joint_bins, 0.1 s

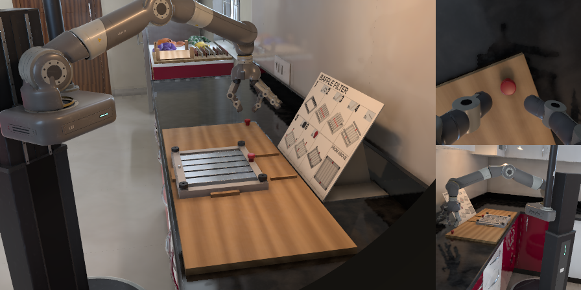R joints -70 63 -4 50 -20 77 30, 339 693 94, 3 1 -100, 96 27 3, 36, tips 0 -31 176, 30 123 159, 0 28 178, -30 124 157. Torso joints 814. Base. Camera 1110 -828 586, -48 80 -36, 86 50 -3

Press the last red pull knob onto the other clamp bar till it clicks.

128 130 128 128 129 126 129 60 128 128 128 128 128 128 128 128 128 128 128 128 128 128 128 128
